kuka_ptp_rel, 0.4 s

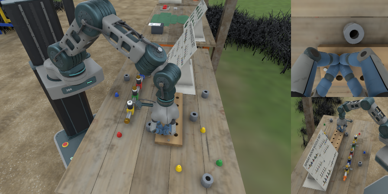R joints -9 -14 43 84 0 53 -64, 640 207 39, 0 0 -100, 5 100 0, 5, tips 0 -12 153, 12 0 154, 0 11 154, -11 0 153. Torso joints 586. Base. Camera 943 -108 588, -61 46 -65, 61 79 -2

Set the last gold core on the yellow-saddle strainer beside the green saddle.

PTP_REL {A1 1.48, A2 -0.77, A3 -7.41, A4 5.13, A5 -0.02, A6 2.22, A7 -0.69}
GRIP(0.0)
SET_thumb({thumb_x 0.0, thumb_y -1.6, thumb_z 1.3})
SET_index({index_x 1.2, index_y 0.0, index_z 1.8})
SET_middle({middle_x 0.0, middle_y 1.1, middle_z 2.3})
SET_ring({ring_x -1.3, ring_y 0.0, ring_z 2.1})
